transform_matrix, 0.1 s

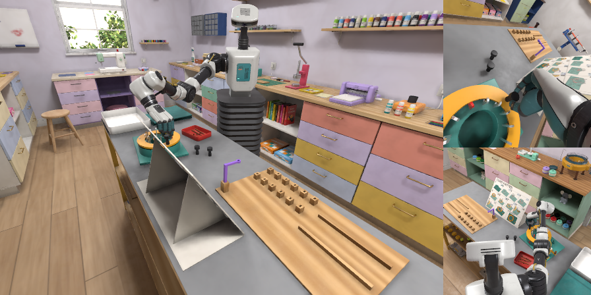R 609 -417 116, 0 0 -100, 59 81 0, 10, tips 15 28 124, 15 64 125, 7 44 70, -10 40 62, -21 40 56. Base. Camera 1486 -239 504, -89 7 -46, 7 100 1
matrix: -0.811 0.586 0.003 0.609 0.586 0.811 0.001 -0.417 -0.002 0.002 -1.000 0.116; gripper: 0.010; thumb: 0.015 0.028 0.124; index: 0.015 0.064 0.125; middle: 0.007 0.044 0.070; ring: -0.010 0.040 0.062; little: -0.021 0.040 0.056
base: 0.000 0.000 0.000

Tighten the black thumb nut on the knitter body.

matrix: -0.810 0.586 0.003 0.609 0.586 0.810 0.000 -0.417 -0.002 0.002 -1.000 0.116; gripper: 0.000; thumb: 0.016 0.045 0.119; index: 0.018 0.049 0.120; middle: 0.007 0.044 0.067; ring: -0.010 0.040 0.059; little: -0.021 0.039 0.055
